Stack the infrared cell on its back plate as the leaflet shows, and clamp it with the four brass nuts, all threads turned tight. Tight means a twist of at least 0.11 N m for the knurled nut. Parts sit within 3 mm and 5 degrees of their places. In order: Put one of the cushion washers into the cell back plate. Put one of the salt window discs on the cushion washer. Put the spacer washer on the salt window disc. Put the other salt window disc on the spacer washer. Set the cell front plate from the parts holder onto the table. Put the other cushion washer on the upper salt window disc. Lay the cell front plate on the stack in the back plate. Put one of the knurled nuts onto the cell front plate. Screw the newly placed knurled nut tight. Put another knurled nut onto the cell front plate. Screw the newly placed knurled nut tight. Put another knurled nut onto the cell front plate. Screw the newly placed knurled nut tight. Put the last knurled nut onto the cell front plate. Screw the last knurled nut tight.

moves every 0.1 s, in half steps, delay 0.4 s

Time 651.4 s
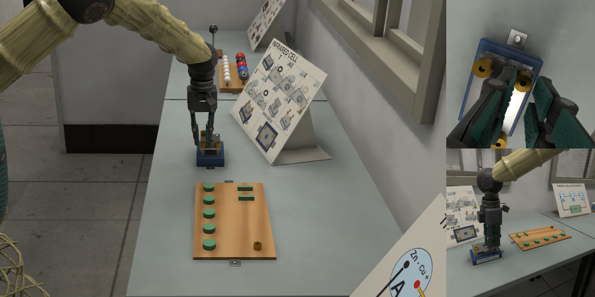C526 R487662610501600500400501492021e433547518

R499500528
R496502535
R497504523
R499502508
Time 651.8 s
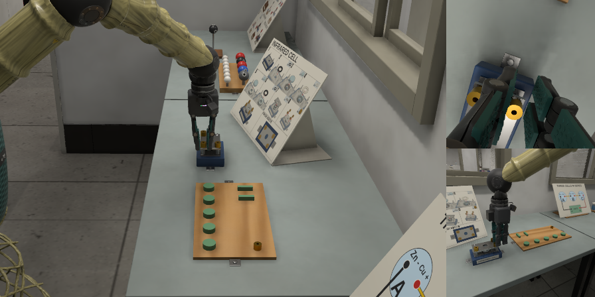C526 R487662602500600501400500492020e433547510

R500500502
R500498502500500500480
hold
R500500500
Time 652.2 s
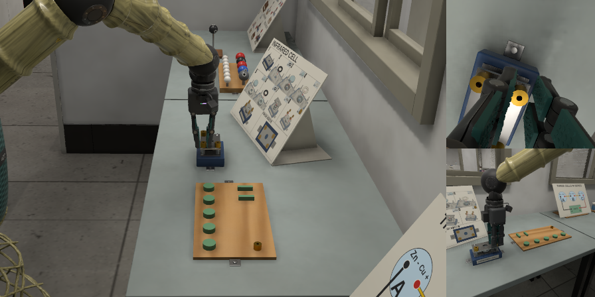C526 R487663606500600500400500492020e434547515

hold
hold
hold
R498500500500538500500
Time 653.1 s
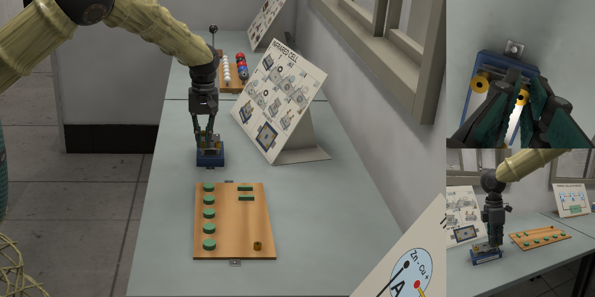C526 R487663607500600500400500495012e433546517

R498500502500586500500e466478551
R498500502500574500500
R498500502500558500500
R498500502500542500500
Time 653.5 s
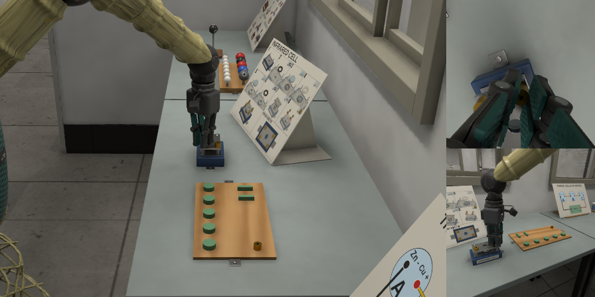C526 R487663607500600500424500565012e425539527

R498500502500524500500
hold
hold
R498500502502506500510
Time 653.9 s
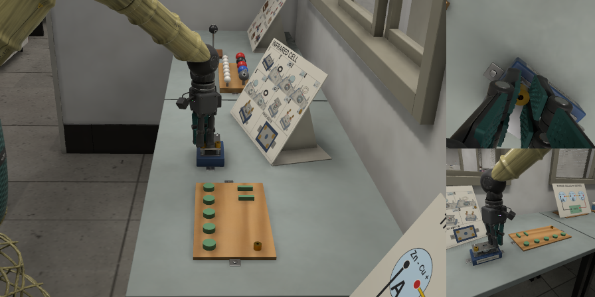C526 R487663606500600500464500593012e419536536

R498500502502506500505
hold
hold
hold
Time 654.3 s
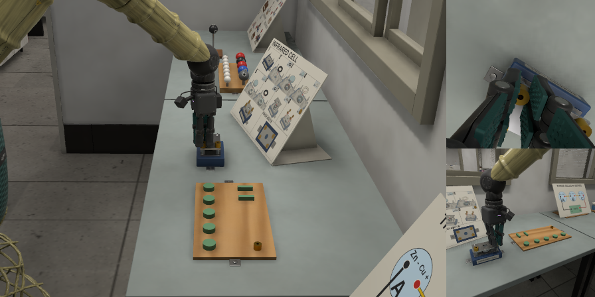C526 R487663606500600500473500596013e418535537

hold
R501488494
R504478483500498500500
R513478454500490500500
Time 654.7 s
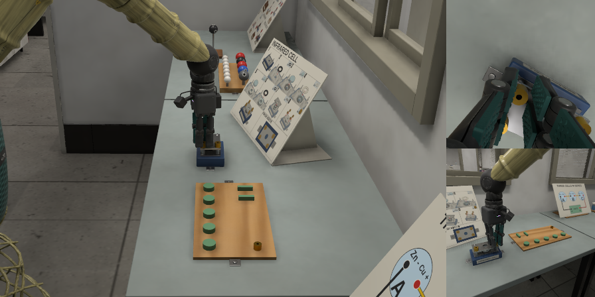C526 R487663607500600500475500597018e418535538

R523488427498480500508
R531494406500466500500
R532498397500456500500e525506394
R531498393500452500500e525512390
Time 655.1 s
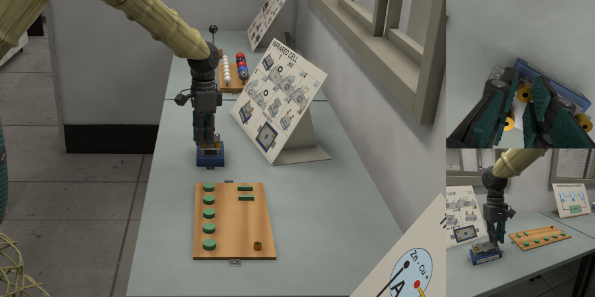C526 R488660604500600500474500596018e417534536

R531498393498450500500e521514395
R531500393498450500500e515518395
R532500395498452498500e514522398
R533502393498452500500e510524400
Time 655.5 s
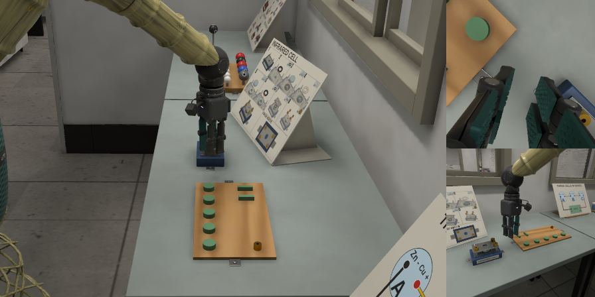C526 R493659587500600501453500588026e421534518

R533500395500452500500e508526402
R532502395500452500500e504530405
R531504395498452498500e501534407
R532506395498452498500
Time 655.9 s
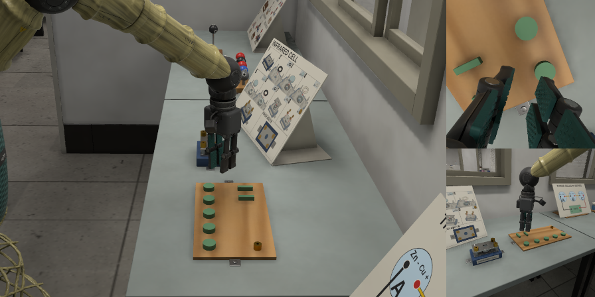C526 R500659564500600500424500565026e425538495

R532506395498452500500
R530508396498452500500
R530510398498452500500
R529510408500452500500e497544428
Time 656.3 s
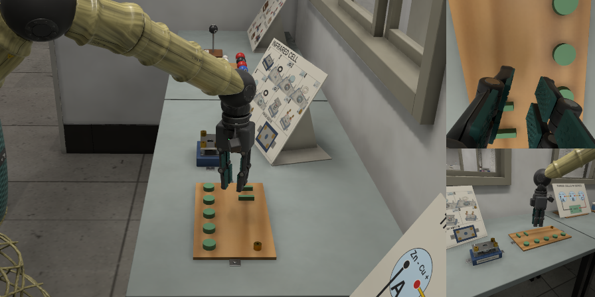C526 R509660538500600500404500529026e426544474

R526510418500450498500e496544434
R520514431498450498500e498538448
R514514450498454500500e499532462
R510514469498462500500e503528473
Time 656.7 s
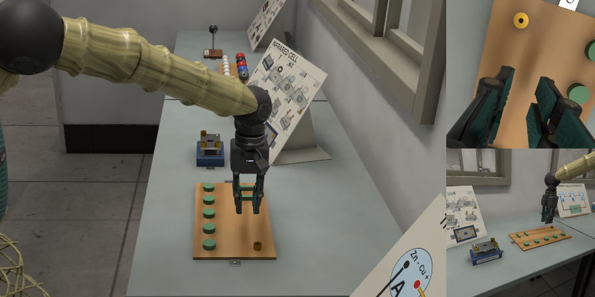C526 R515661516500600500400500494026e425552456

R506514483500472498500e502518484
R501508494500486500500e501508494
hold
hold
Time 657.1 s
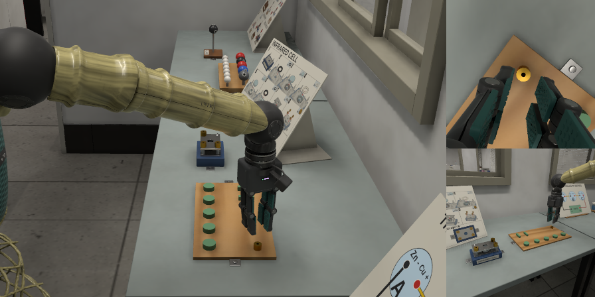C526 R520664503500600500409500459026e425561444

hold
hold
hold
hold
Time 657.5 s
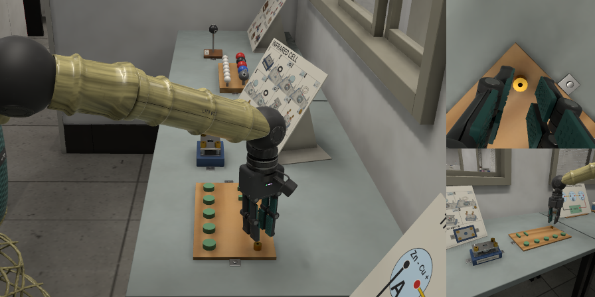C526 R520666501500600500413500451026e425564442

R498500502
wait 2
R500498502
hold
R500510502
R500534500
R500544500
R500534502
R498518502500500498500
R498510500
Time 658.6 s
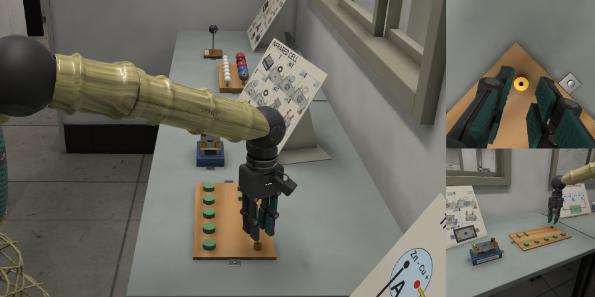C526 R520666502500600500413500451026e426564442

hold
R500502500
R500500502500500500474
hold
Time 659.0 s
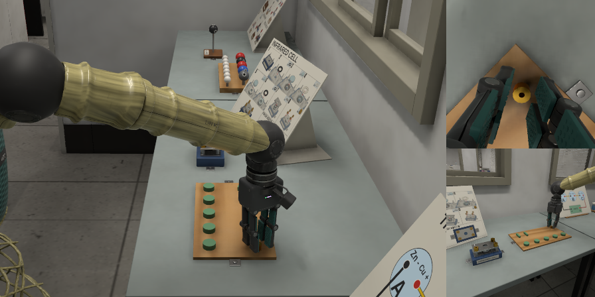C526 R520674502500600500413500451026e428566443

hold
hold
hold
hold
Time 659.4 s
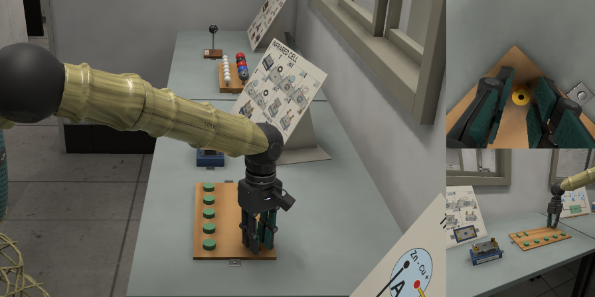C526 R520675502500600500413500451026e428566443

R500484500
R499468504500498500500
R495452525500490500500e492486503
R490446552500482500500e498482514
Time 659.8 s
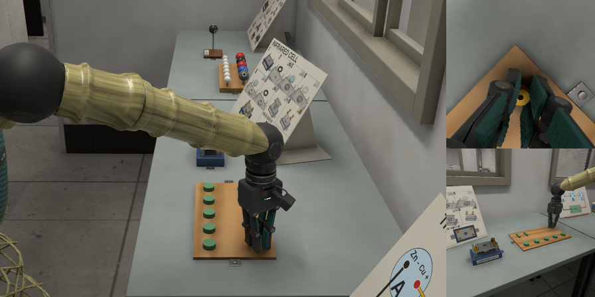C526 R520675502500600500413500451012e428566443

R485452578498470500500e508482529
R484464597498462500500
R481476605500458500500
R481480607502456500500
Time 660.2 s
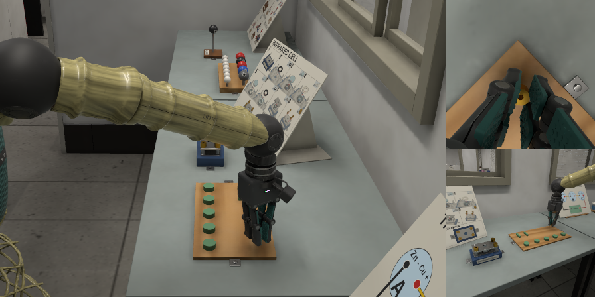C526 R520669504500600501414501448012e427564443

R481484605502458500500e524500547
R481486607500458500500e526504549
R481490607500458500500
R481490607500456502500
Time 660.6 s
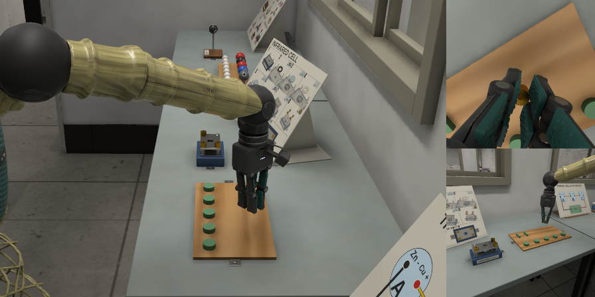C526 R517661520500600499428500431012e429561451

R481490607500458502500
R481492607502458500500e527508557
R481496607502458500500e527514557
R483496605502458500500e526514561
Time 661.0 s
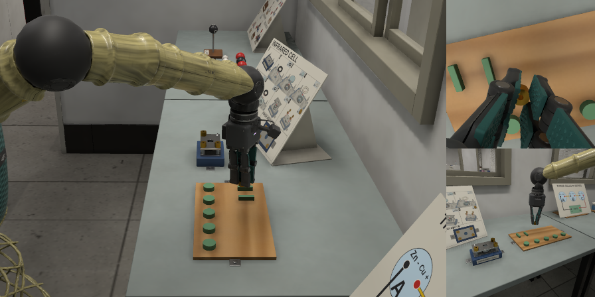C526 R512658546500600500457500410012e434560463

R481496607500456500500e524512568
R479496607500456498500e523514570
R481498607502458498500
R481500605502458500500
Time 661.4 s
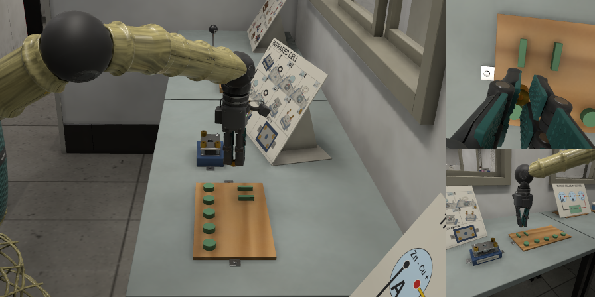C526 R508656568500600500488500401012e440562476

R481500605500458500500
R481502605500458500500e519526576
R481504595500458500500
R486504582502456500500
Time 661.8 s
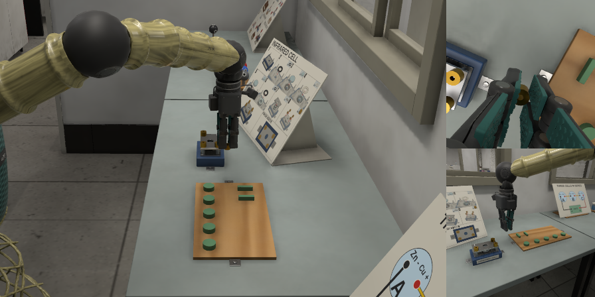C526 R503656591500600500520500402012e445565492

R488504568502456500500
R490504554500460498500
R492506537500468498500
R495506525502476500500
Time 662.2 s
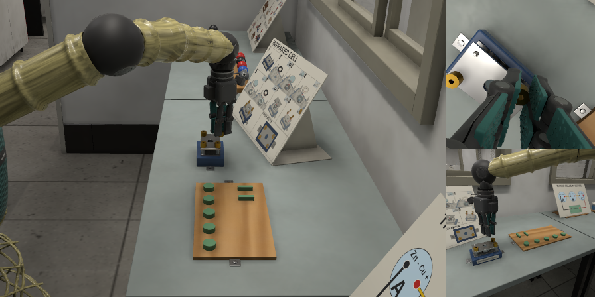C526 R499656613499600499550500413012e449569508

R497504510502486500500
hold
R500498500500500500500
R500498500
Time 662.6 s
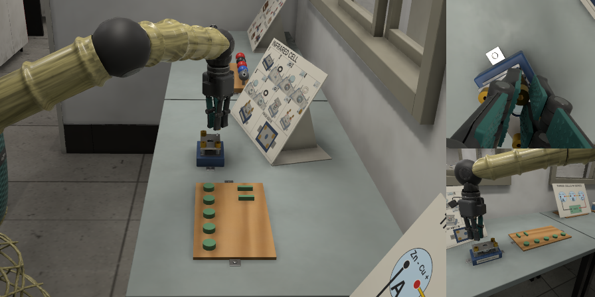C526 R497657625500600499573500431012e450573518

R500502500e504508498
R500510500
R500516500
R498516500
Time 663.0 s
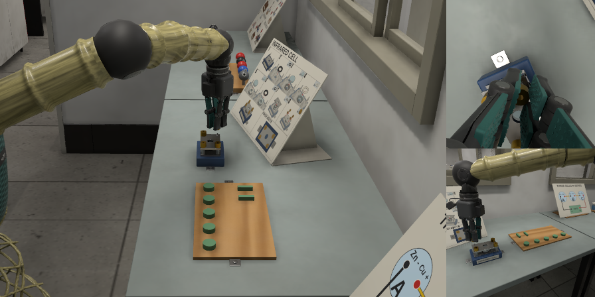C526 R497658627500600500577500436012e450574518

R498512500
R500510500
R500508500
R500506500
